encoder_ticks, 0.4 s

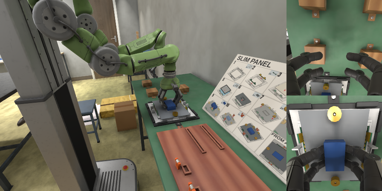R joints -28 4 25 63 144 112 -15, 461 2 36, 0 0 -100, -99 -10 0, 36, tips 18 -25 146, 18 27 146, -18 27 146, -18 -25 146. L joints 10 -3 22 87 129 136 -53, 459 266 99, 0 0 -100, 99 13 0, 45, tips 19 30 130, 18 -30 130, -18 -30 130, -18 30 130. Torso joints 836. Base. Camera 303 -667 411, 3 91 -42, 99 -7 -8
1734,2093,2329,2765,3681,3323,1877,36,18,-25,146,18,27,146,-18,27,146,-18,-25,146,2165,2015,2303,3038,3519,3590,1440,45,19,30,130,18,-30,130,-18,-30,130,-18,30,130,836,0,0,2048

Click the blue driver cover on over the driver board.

1735,2112,2303,2743,3701,3285,1896,21,18,8,130,18,-19,120,-18,-20,120,-18,19,121,2165,2023,2301,3031,3520,3589,1441,45,19,31,130,18,-30,130,-18,-30,130,-18,30,130,836,0,0,2048
